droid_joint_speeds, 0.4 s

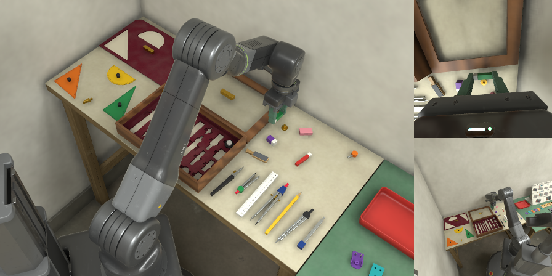R joints -41 51 68 0 62 -83, 555 339 37, -1 0 -100, 84 55 -1, 43. Torso joints 370. Base. Camera 109 -518 1148, 16 59 -79, 97 -25 0

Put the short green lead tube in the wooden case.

[-0.04, -0.29, 0.36, 0.04, -0.11, 1.27, 0.70, 0.000, 0.000, 0.000, 0.000]
